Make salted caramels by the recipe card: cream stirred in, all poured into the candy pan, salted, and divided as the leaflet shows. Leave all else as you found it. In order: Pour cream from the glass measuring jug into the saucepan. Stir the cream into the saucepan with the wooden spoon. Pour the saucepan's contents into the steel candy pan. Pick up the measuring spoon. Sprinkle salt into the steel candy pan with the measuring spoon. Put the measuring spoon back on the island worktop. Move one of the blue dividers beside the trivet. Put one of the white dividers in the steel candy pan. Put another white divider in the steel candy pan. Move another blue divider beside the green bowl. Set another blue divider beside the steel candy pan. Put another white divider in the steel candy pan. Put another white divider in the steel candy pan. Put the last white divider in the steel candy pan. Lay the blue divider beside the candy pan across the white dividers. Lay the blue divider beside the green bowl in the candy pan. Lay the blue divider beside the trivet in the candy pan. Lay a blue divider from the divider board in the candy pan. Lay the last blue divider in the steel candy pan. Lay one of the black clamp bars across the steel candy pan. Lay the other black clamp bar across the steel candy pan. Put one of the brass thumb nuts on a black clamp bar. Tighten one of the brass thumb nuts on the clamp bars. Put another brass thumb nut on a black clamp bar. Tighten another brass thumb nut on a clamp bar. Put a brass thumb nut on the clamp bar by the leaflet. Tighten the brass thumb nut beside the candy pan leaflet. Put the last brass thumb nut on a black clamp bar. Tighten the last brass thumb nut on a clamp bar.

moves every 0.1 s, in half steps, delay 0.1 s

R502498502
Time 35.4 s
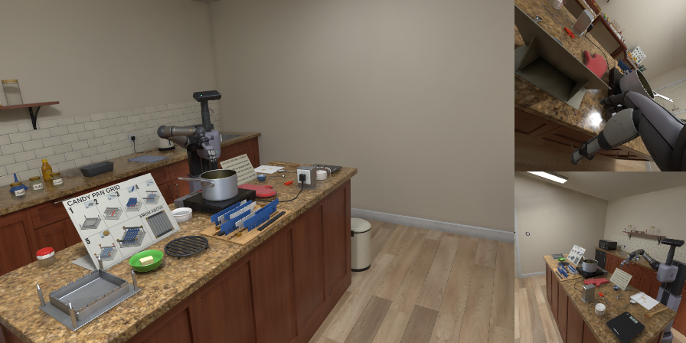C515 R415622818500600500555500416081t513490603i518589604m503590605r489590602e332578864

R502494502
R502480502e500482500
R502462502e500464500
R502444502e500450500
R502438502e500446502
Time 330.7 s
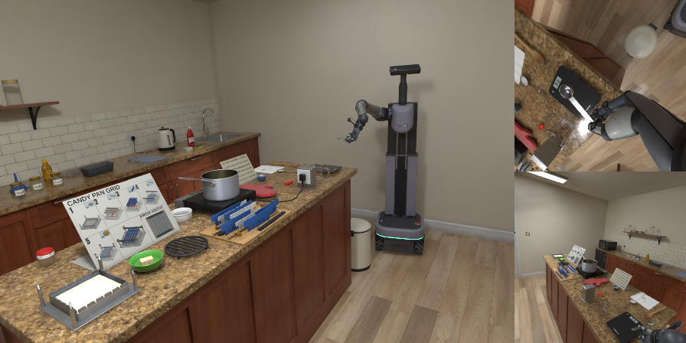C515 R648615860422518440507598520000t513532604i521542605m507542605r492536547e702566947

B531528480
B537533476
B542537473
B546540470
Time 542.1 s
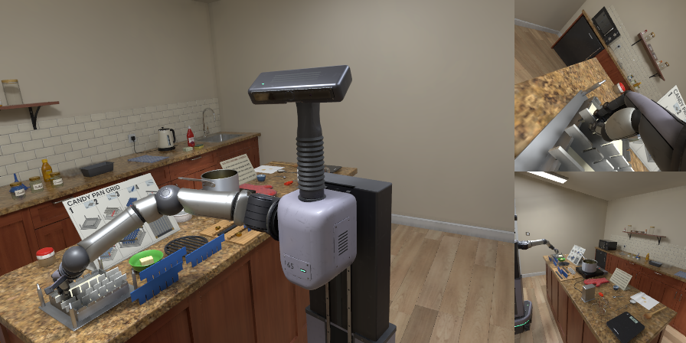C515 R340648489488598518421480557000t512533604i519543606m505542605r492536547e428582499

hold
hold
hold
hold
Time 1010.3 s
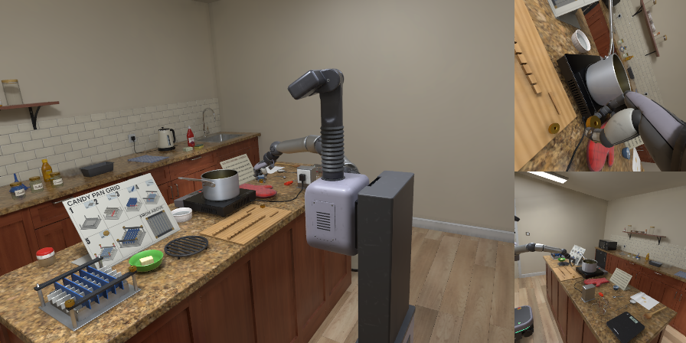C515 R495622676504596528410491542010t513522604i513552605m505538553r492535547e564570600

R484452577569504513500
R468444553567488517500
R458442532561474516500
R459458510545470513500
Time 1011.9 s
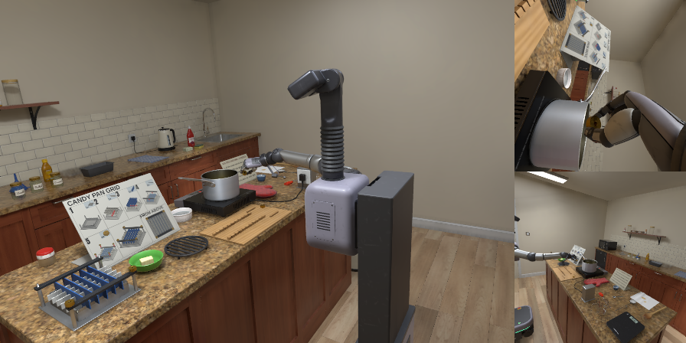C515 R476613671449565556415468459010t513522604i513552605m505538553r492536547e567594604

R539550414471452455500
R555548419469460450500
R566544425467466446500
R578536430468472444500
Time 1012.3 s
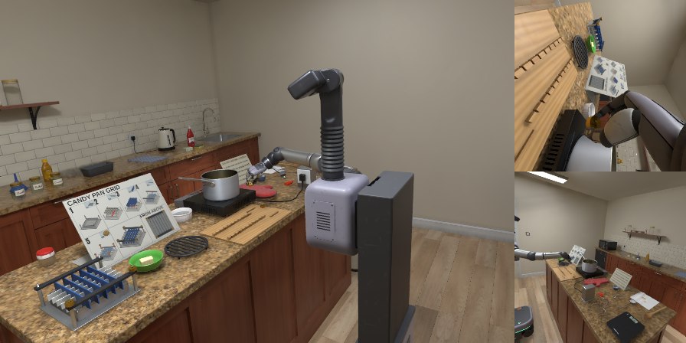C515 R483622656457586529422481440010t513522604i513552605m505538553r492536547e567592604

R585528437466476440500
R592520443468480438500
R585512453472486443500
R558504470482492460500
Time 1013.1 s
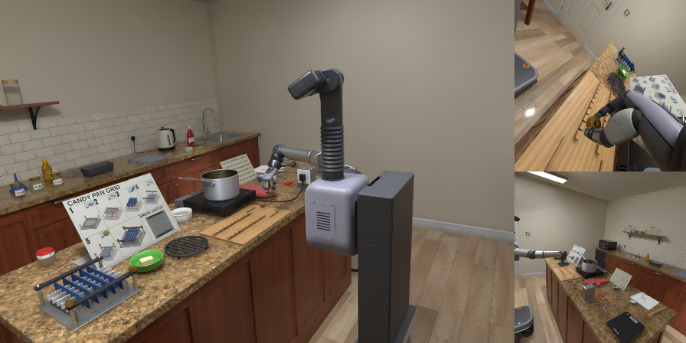C515 R505629641500600500429500429010t513522604i513552605m505538553r492536547e567588604

B501501502
B506508512
B515518528
B523529544
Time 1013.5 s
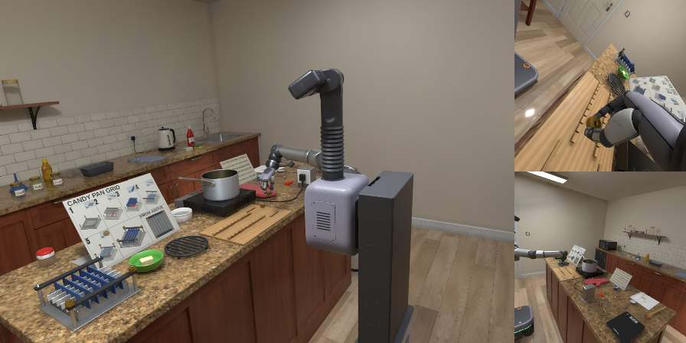C515 R500629640500600500431500428010t513522604i513552605m505538553r492536547e564588603

B529537556
B532542564
B533543566
B531541562
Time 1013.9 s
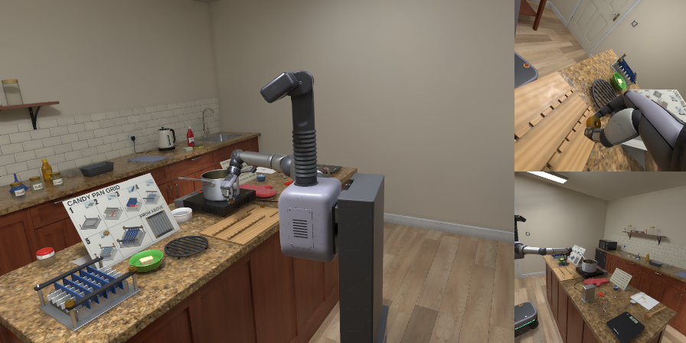C515 R454629620500600500445500417010t513522604i513552605m505538553r492536547e528588597

B527535554
B520526541
B512515525
B506507512
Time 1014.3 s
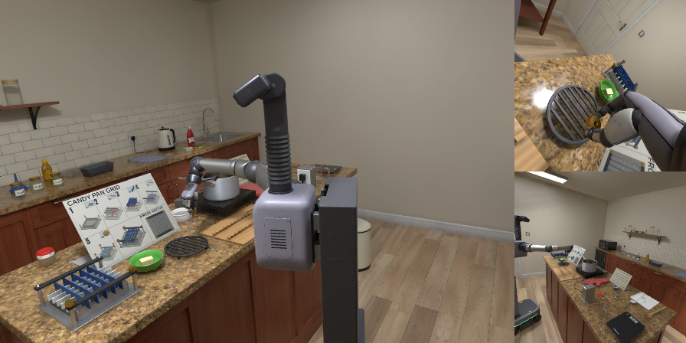C515 R419629597501600500457501410010t513522604i513552605m505538553r492536547e493588584

B509506514
B519511528
B531519545
B540525557
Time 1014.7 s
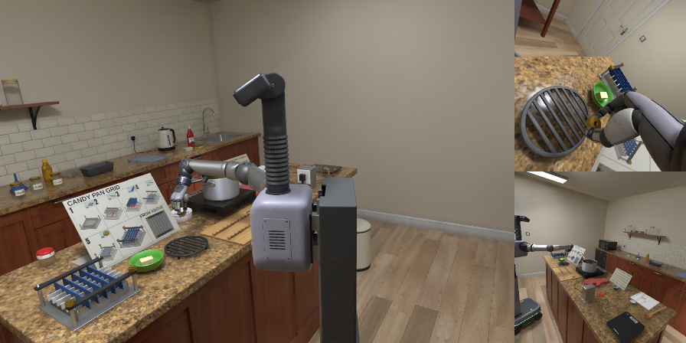C515 R408628589499600500463500407010t513522604i513552605m505538553r492536547e481588580

B545529565
B545529567
B542527563
B536523554
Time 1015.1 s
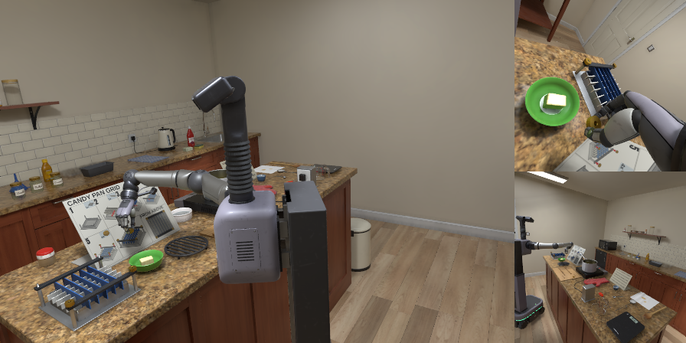C515 R364629556500600500482500402010t513522604i513552605m505538553r492536547e441588563

B527518541
B516511525
hold
hold
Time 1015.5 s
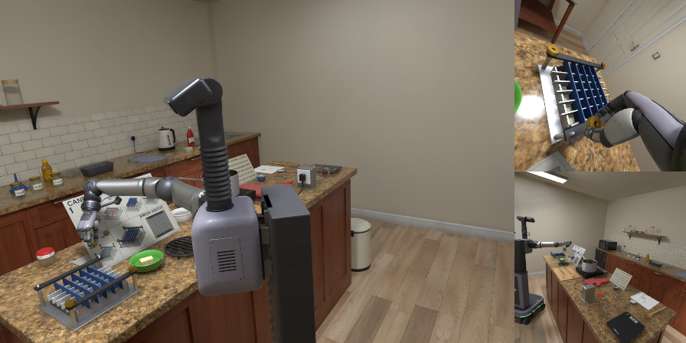C515 R344629534501600501493501400010t513522604i513552605m505538553r492536547e417588548

hold
hold
hold
hold
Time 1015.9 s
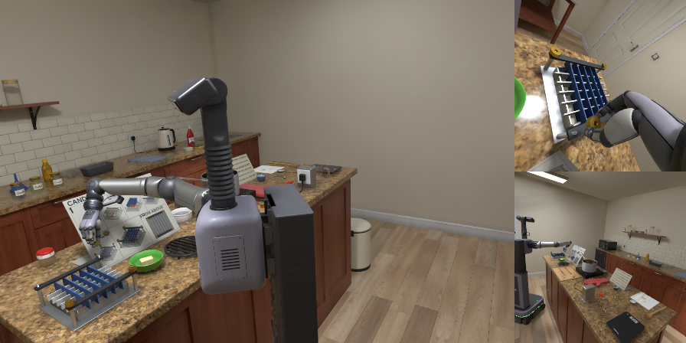C515 R346629536500600500492500400010t513522604i513552605m505538553r492536547e417588547

hold
hold
R504520498
R502540498500500502500
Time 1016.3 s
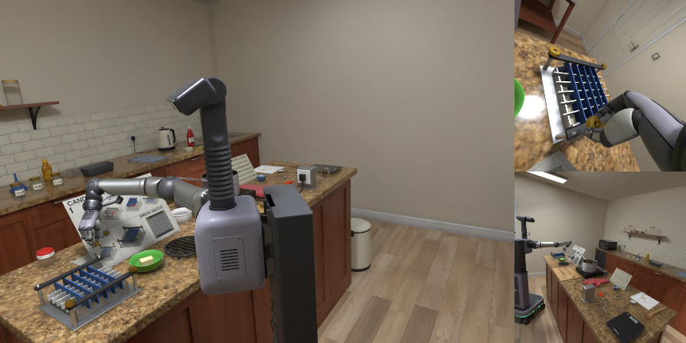C515 R346629536500600500492500400010t513522604i513552605m505538553r492536547e417588547

R502542498
R502528500
hold
hold
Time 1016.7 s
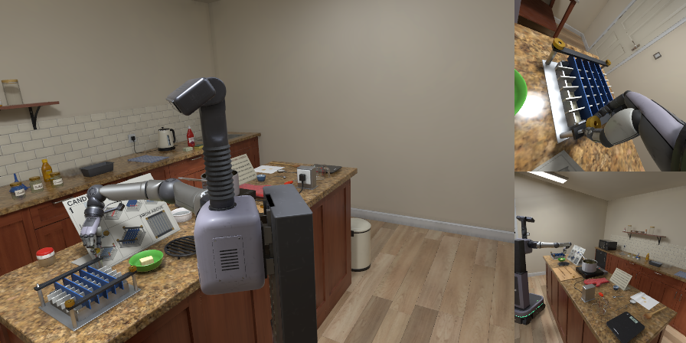C515 R346636536499600500493500400010t513522604i513552605m505538553r492536547e417590548

hold
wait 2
R502502504500502500500
R503506510500504502500
R503506512
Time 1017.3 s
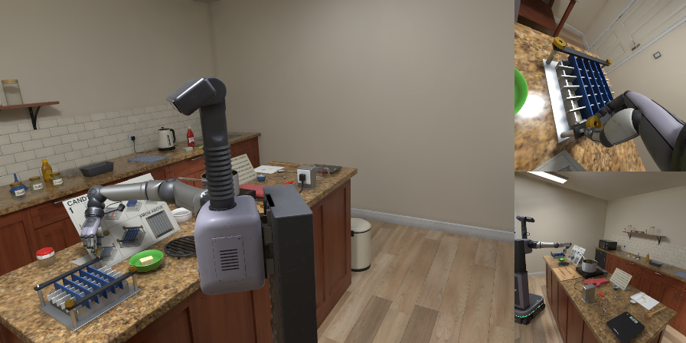C515 R346636536499600500492500400010t513522604i513552605m505538553r492536547e417590548

R503504508
hold
R502498498500500500500
R502498498
hold
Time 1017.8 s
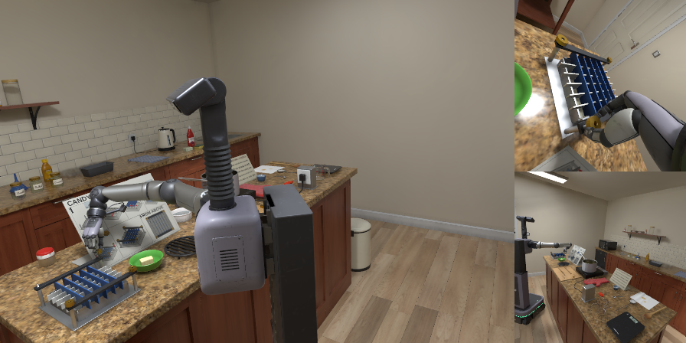C515 R346637538499600500491500400010t513522604i513552605m505538553r492536547e418591548

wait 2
R500500498500500502500
R500502498
R500504498
R502506498
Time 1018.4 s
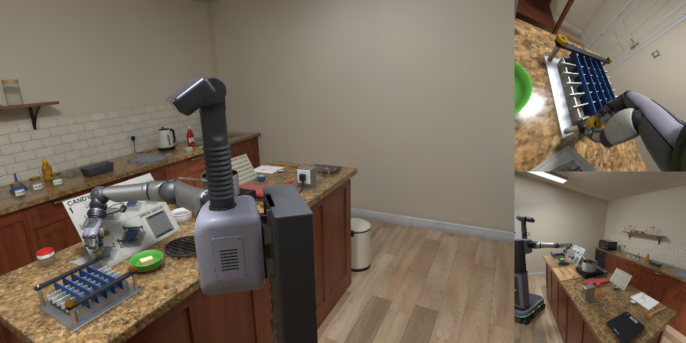C515 R346638538498600500491499400010t513522604i513552605m505538553r492536547e418591549

R502506498
R502506498
R502506498
R502506498
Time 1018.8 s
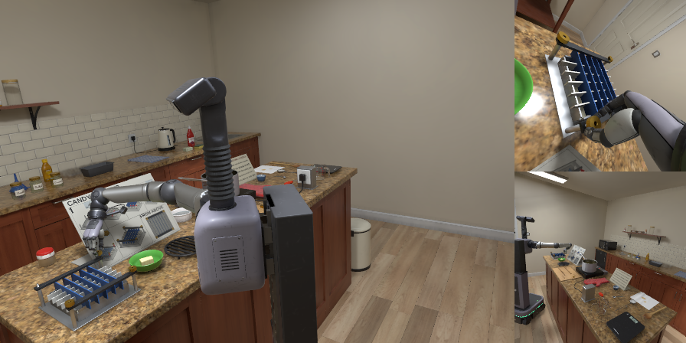C515 R346639538498600499491499400010t513522604i513552605m505538553r492536547e418591549

R502506498
R502504498
hold
hold
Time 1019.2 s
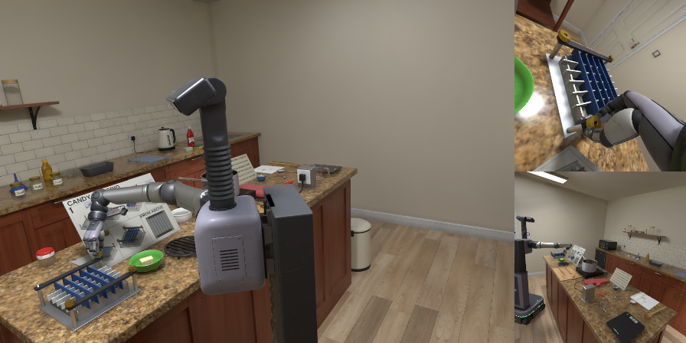C515 R346640538498600499491499400010t513523604i513552606m505538553r492536547e418592549

R500502498500534500500
R500502498500570500500t501518494i503482493
R500500498500594502500t501520494i503482493
R500502498500600502500
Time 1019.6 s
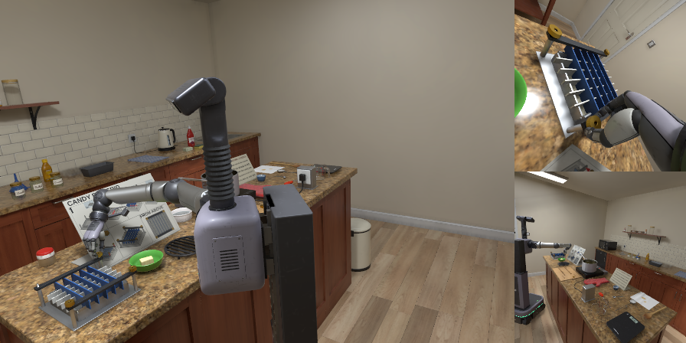C515 R346640538498600500473500404010t513522604i513552605m505538553r492536547e423591552

R498502498498600502500i503481493
R498500498498600502500
R498500498498600502500
R498502498498600502500
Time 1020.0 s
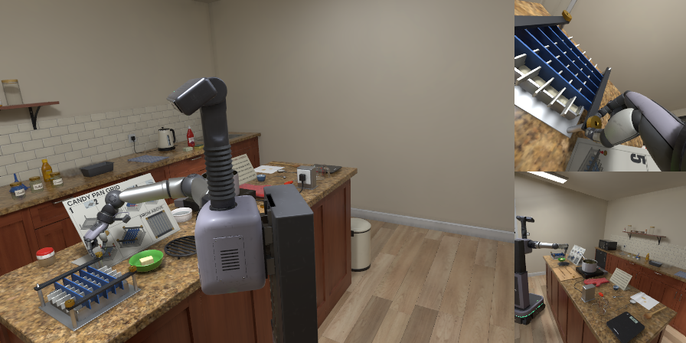C515 R346641538498600502422500437010t512523604i513552605m505538553r492536547e436590559

R498502500498600502500
R498502500500600502500e500504502
R498502500500600500500
R500502500500600500500
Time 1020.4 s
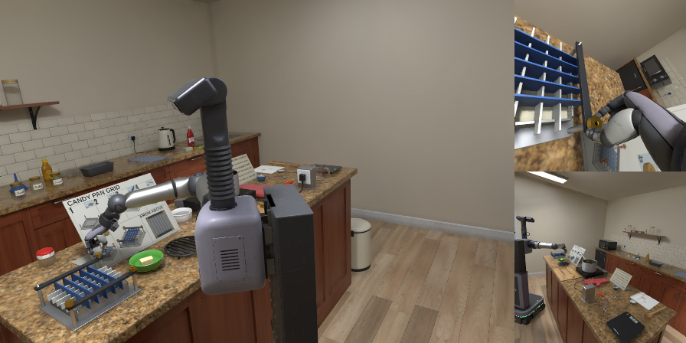C515 R345641538499600502400499494010t511523604i513552605m505538553r492536547e440590561

R500502500500602500500
R500502500502602500500e444494476
R500502500502602500500t505519494
R500502500502600500500
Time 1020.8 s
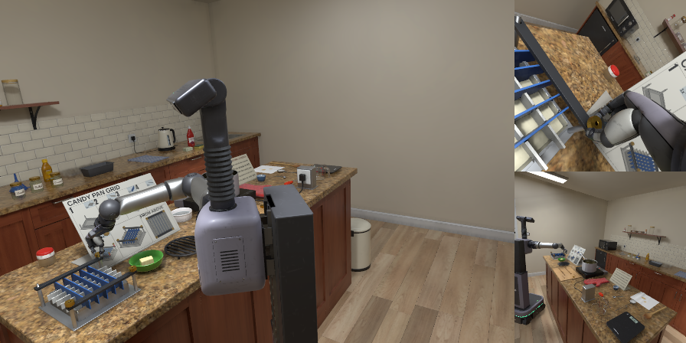C515 R345641538501600502415500553009t511523604i513553606m505538553r492536547e433589558

R500502500502600500500
R502502500500600500500e431500452
R502502500500602500500
R502502498500596498500
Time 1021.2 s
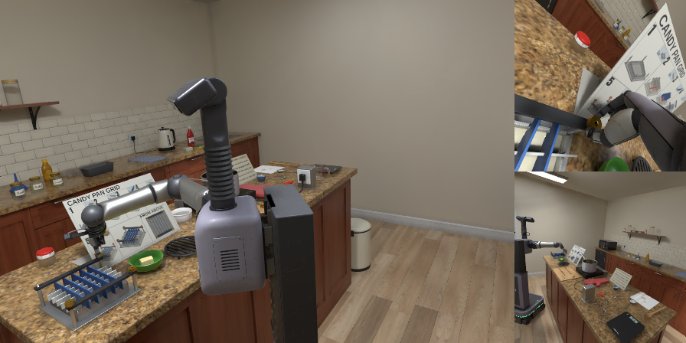C515 R345641539501600501462499592010t512523604i513552606m505538553r492536547e421588551

R500502498502566498500
R500502498502534498500
hold
R502502498500502500500
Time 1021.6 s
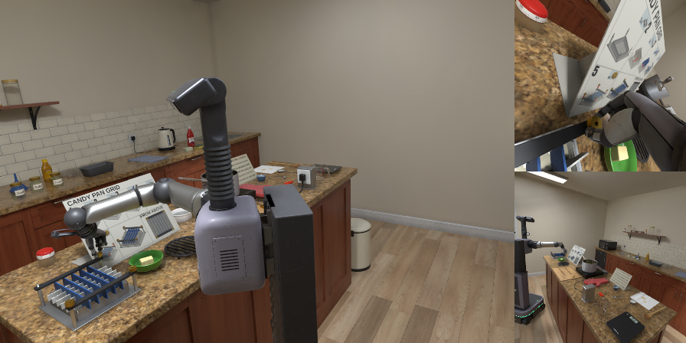C515 R345641539502600501505499600010t512523604i513552606m505538553r492536547e413588544

hold
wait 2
R500498498
hold
hold
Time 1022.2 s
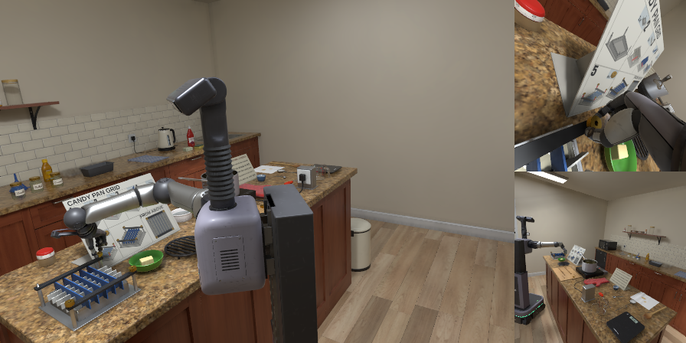C515 R345640539502600501505499600010t513523604i513552606m505538553r492536547e413588544

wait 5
Rt503518494i503482493
Rt501509498i501491498
Rt500499500i500501500
Rt500498500i500501500
Rt500497500i500502500
Rt501497500i500503500
R502498498t501493500i500510499m500499502r500499502
Rt500495500i500508499m500498504r500499504
Rt500497500m500499506r500499504
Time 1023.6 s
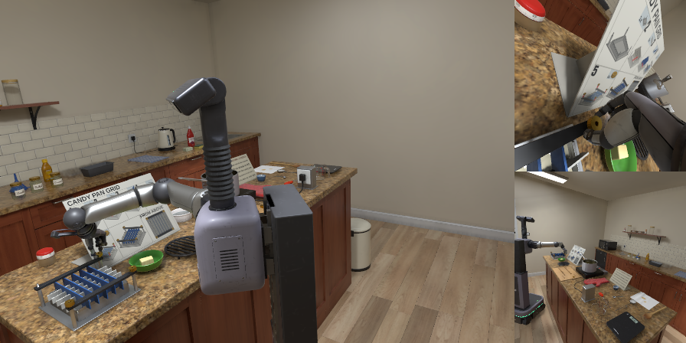C515 R345641539502600501505499600017t513518604i513558606m505537553r492535547e413588544

Ri500501500m500500506r500499505
Rm500501505r500499505
R500498498500476500500
R500500498500440500500
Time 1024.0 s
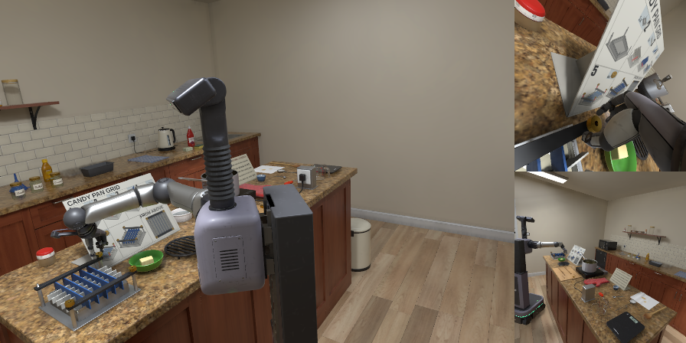C515 R345641539502600501505499600022t513515604i513563605m505536561r492534553e413588544

R500500496500408500500t500501500m500500501
R502500496500394500500
R502496496500390500500
R500496496500390500500e575512548
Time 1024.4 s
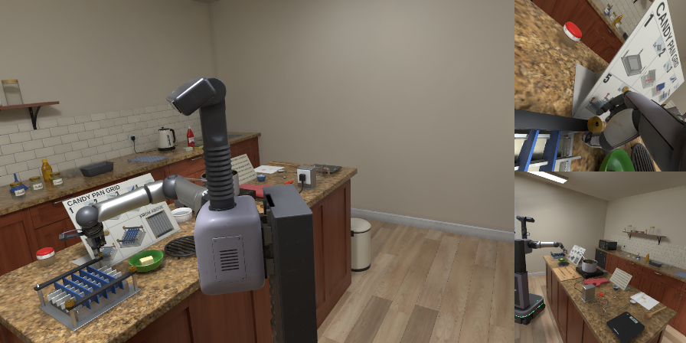C515 R345641539502600502460499591022t513515604i513563605m505537562r492534555e421587551

R500496496500390500500
R500496496500390500500
R502496498500390500500
R502496498500390500500
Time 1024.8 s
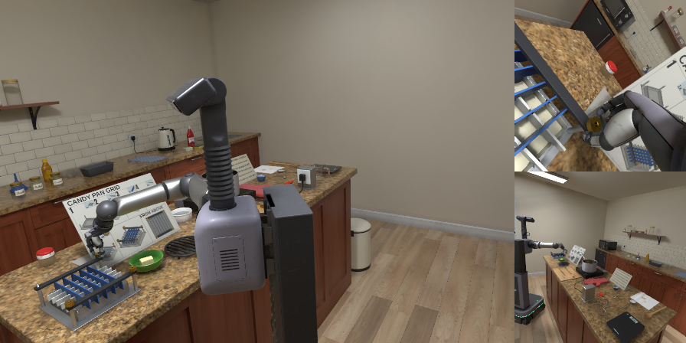C515 R345641539501600503411500545022t513516604i513563605m505537562r492534555e434589559

R502498498498390500500
R500498498498390500500
R500498500498390500500
R500496500498390500500
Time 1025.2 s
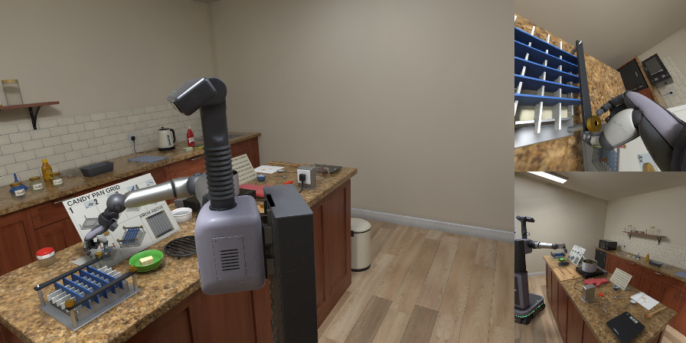C515 R345641538501600503403501478022t513516604i513563605m505537562r492534555e439590561

R500496498498388500500e444504478
R500496496498388500500
R503498494498388500500
R502498496496388500500
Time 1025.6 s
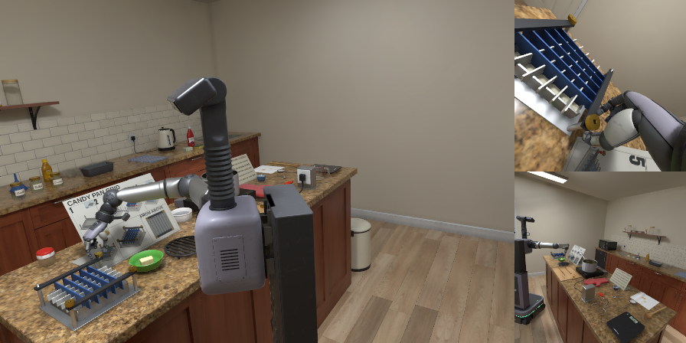C515 R345640539500600502439502421022t513516604i513563605m505537562r492534555e431590557

R502498496496412500500
R500498496498450502500
R502498496
R504496498502496500500
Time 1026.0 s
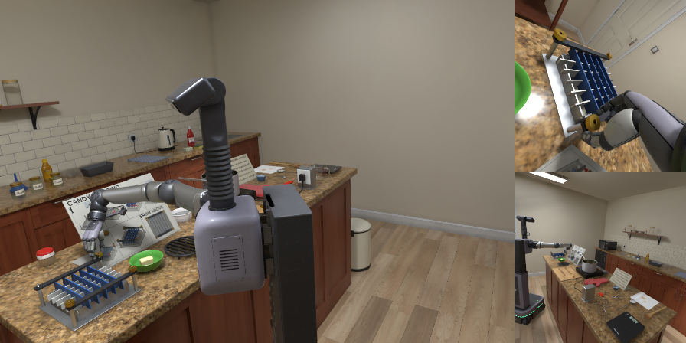C515 R345640538500600499489499401022t513516604i513563605m505537562r492534555e417591547

hold
hold
hold
hold
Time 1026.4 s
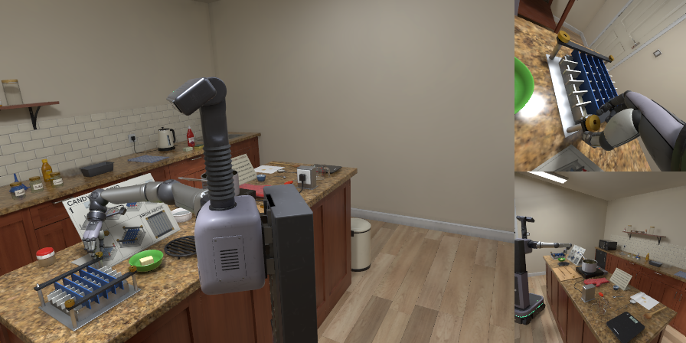C515 R345640538500600500491500400022t513516604i513563605m505537562r492534555e416591547

hold
Rt500505500i500495500
hold
Rt500505500
Rt500504500i500496500
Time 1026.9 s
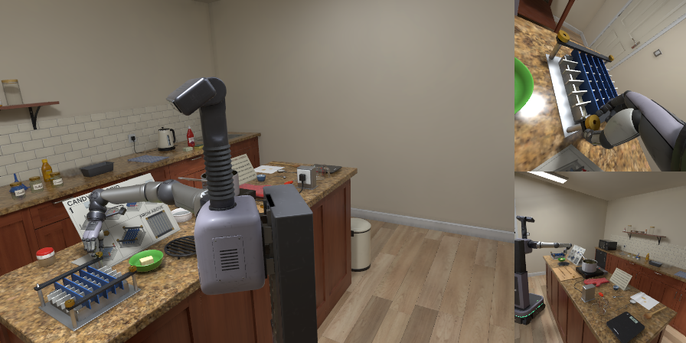C515 R345640538500600500491500400016t513520604i513559605m505537562r492534555e416591547

Rt500504500i500496500
Rt500499500i500496500
R502498498i500495500
Ri500495500
Rt500505499i500497499
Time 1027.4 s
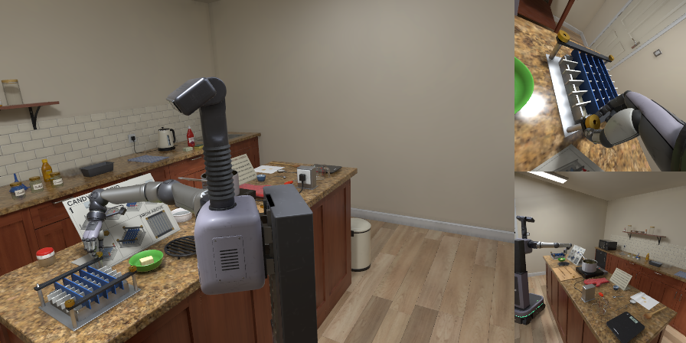C515 R345640538500600500491500400013t513521605i513555605m505537562r492534555e416591547

Rt501512497i502491497m500500498r500500499
Rt502519495i503485494m500500497r500500497
Rt502518495i503483494
Rm500500497
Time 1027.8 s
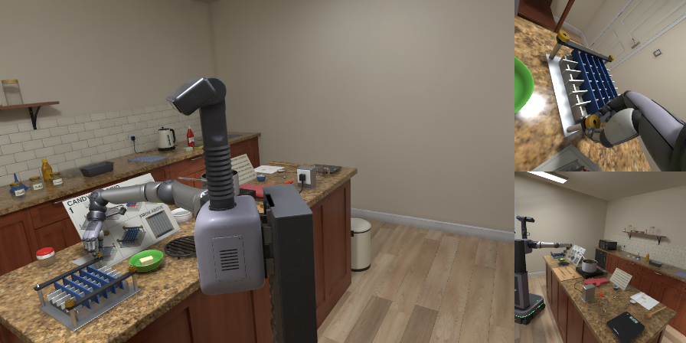C515 R345640538500600500491500400009t513523604i514553605m505537560r492534553e416591547

Ri502483494r500500498
R502498498500516500500m500500497r500500498
R502498498500548500500r500500498
R502498500500578500500e572502556
R502498500500594500500m500500498r500500498
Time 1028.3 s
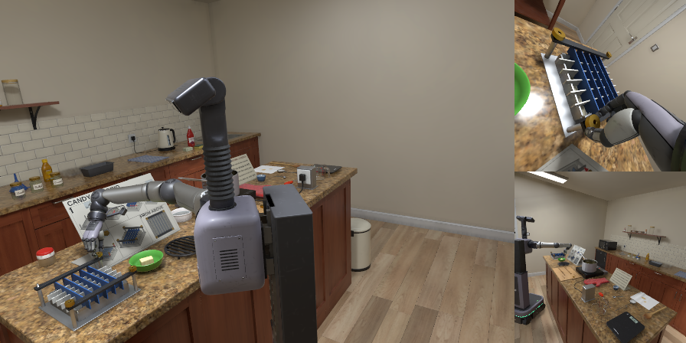C515 R345640538500600500480500402009t513523604i513553605m506537557r492534550e419590550

R502498500500598502500
R502498498500600502500
R502498498498600502500m500500498r500501499
R500498498498600502500
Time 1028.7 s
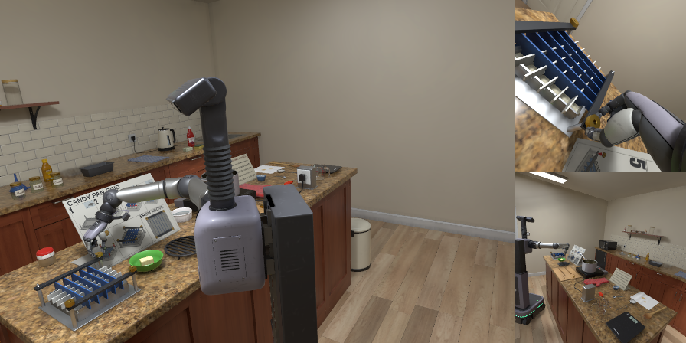C515 R345640539500600501428501430009t513524604i513553605m506537555r492534549e434590558

R500498498498598502500
R500498498500598502500
R500498498500600500500m500501499r499501499
R500498498500602500500
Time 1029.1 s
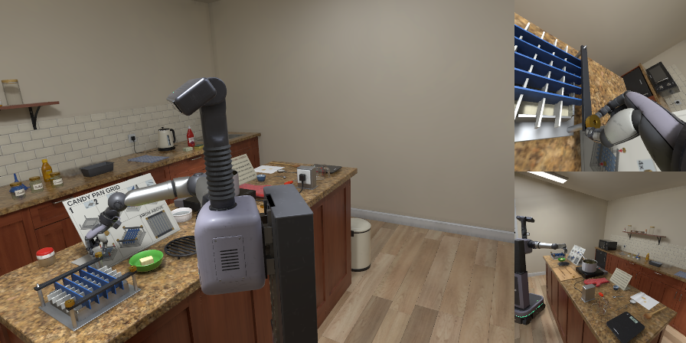C515 R345640539500600500401500484009t512524604i513553605m506537553r492535548e440590561

R500498498500602502500e471498491
R500498498500600502500
R500498498500600500500
R500498498500600500500
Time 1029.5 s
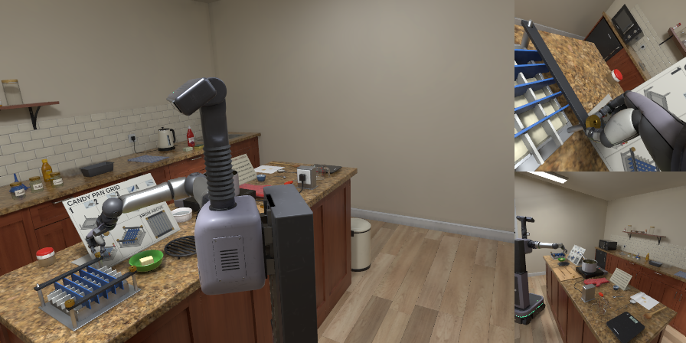C515 R345640539500600500411500545010t512523604i513553605m506538552r491536547e436589559

R500498498500602500500
R500498498500602498500
R500498498500602498500t504518495r500501500e429498450
R500498498502600498500
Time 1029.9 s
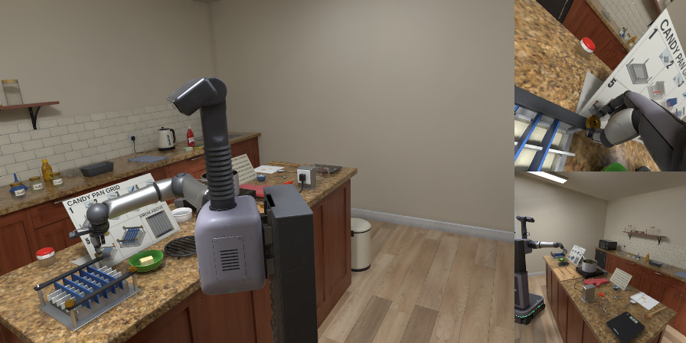C515 R346640539499600499453500588010t511523604i513553605m506538552r491536547e424587553

R500498498502586498500
R500498496500552498500
hold
hold
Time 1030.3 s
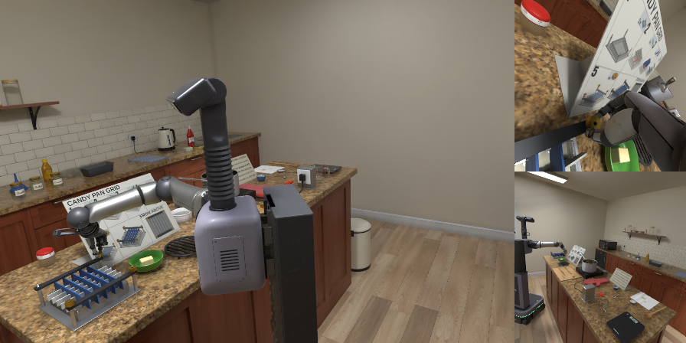C515 R346640539499600500503500600010t511523604i513553605m506538552r491536547e415587545

R500498498500502498500t506518494
hold
hold
R500498498500500500500
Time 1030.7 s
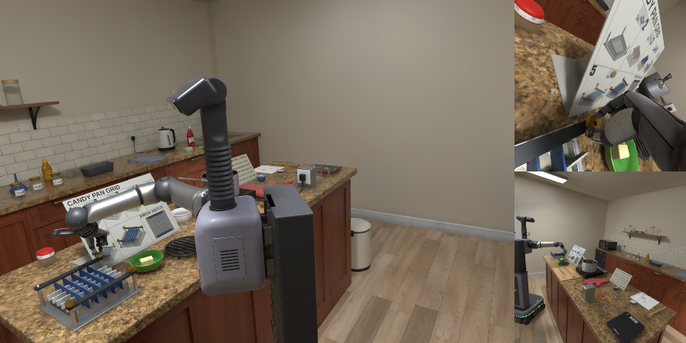C515 R346640539500600500506500600010t512523604i513553605m506538552r491536547e414587544

hold
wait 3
Rt502509498i501492498
Rt500499500i500499500
Rt500499500i500501500
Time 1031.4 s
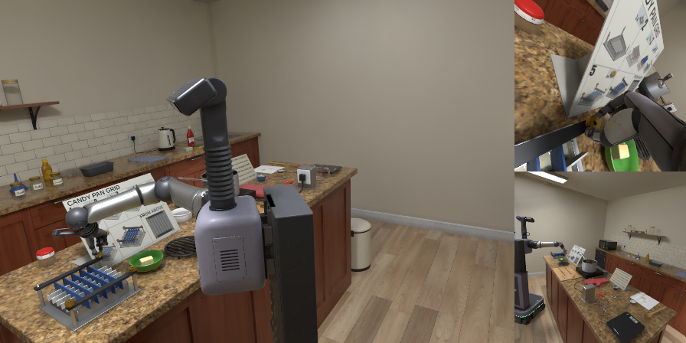C515 R346640539499600501506499600010t512523604i513553605m506538552r491536547e414587545

Rt500498500i500502500
Rt501497500i500504500
Rt501493500i500508500m500499502r500499502
Rt501495500m500499505r500499504
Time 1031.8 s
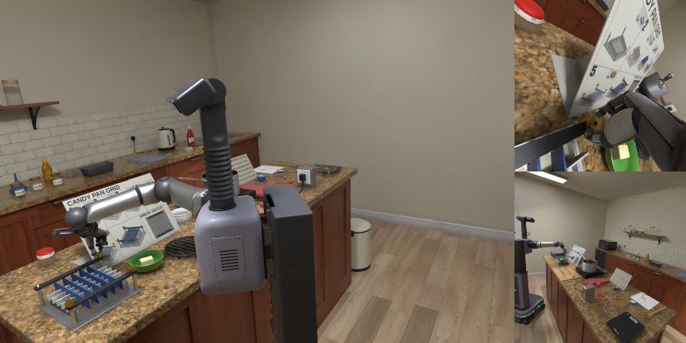C515 R345640539499600500506500600016t512519605i513557605m506538552r491536547e414587545

Rr500499504
Rm500500505r500499505
Rm500500505
R502498498500480500500m500500505r501499503
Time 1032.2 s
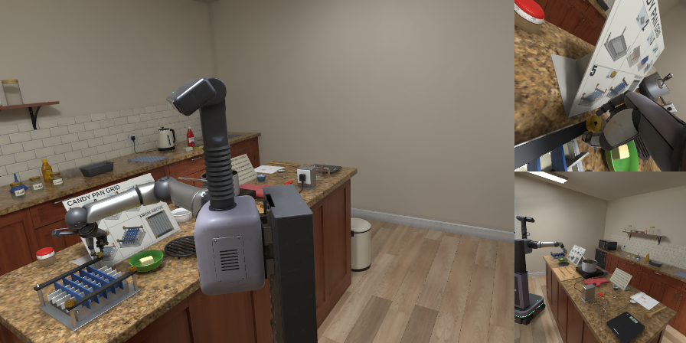C515 R345640539500600500506500600022t513515605i513563605m506537558r491535553e414587544

R500498498500444500500r501499502
R502498498500412500500
R502498498500394500500r500500501
R502498498500390500500
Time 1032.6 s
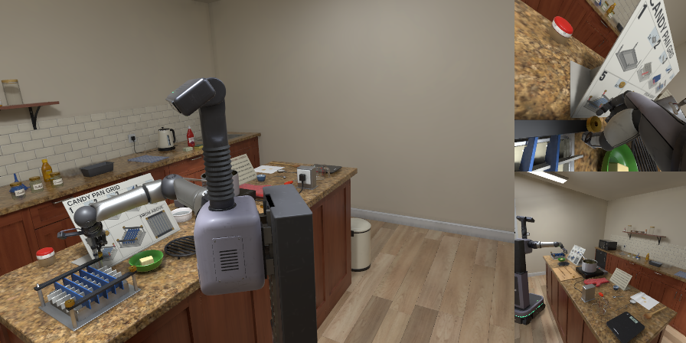C515 R345640539500600500470500595022t513515605i513563605m506537562r492534555e419586549

R502496498500390500500
R500498498500390500500
R500498498500390502500
R500498498500390502500
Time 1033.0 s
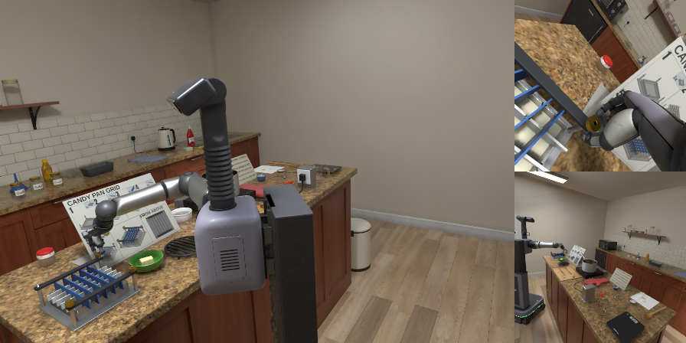C515 R345640539501600500416501554022t513515605i513563605m506537562r492534556e432588558

R502496498500390502500
R500498498500390500500
R500498498500390502500
R498498498500390502500e483506494
